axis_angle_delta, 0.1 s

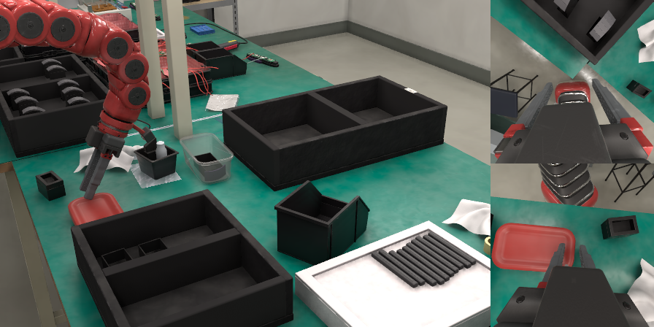R 480 -411 43, -36 36 -86, 71 71 0, 29. L 618 -44 162, 0 0 -100, 0 -100 0, 80. Camera -480 -1108 675, 84 30 -46, 32 -95 -3

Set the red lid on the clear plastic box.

right position: 0.0 0.0 -0.5; rotation: -0.63 -0.78 0.00 0.2
left position: 0.0 0.0 0.0; rotation: -0.53 -0.84 -0.13 0.1
